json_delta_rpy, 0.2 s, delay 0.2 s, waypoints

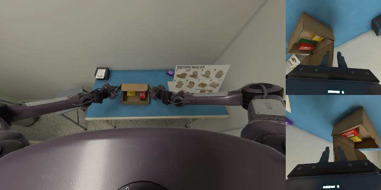R 522 -80 154, 69 35 -63, -62 73 -28, 26. L 534 187 154, 66 -42 -62, 69 67 29, 25. Base. Camera 121 -1 797, 48 -1 -88, -2 -100 0

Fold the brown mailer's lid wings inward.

{"right": {"position": {"x": 0.6, "y": 0.4, "z": 0.4}, "grip": 0.18}, "left": {"position": {"x": 0.1, "y": -0.5, "z": 0.1}, "rotation": {"roll": -0.5, "pitch": 0.4, "yaw": 0.1}, "grip": 0.17}, "base": {"forward": 0.3, "left": 0.1, "turn_left": 0.0}}
